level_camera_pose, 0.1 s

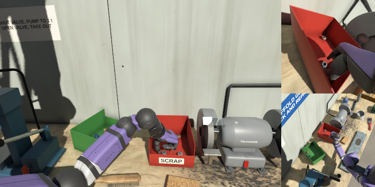R 80 536 663, -10 99 10, 89 5 44, 17, tips 15 23 122, 15 73 123, 6 36 87, -8 32 78, -18 32 70. Camera 570, -2 37 93, 100 5 0
R520634416490599510589505544017t500500500i500500500m500500500r500500500l500500500

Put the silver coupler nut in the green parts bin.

R520637416490599510590505543017m500500499r500500499
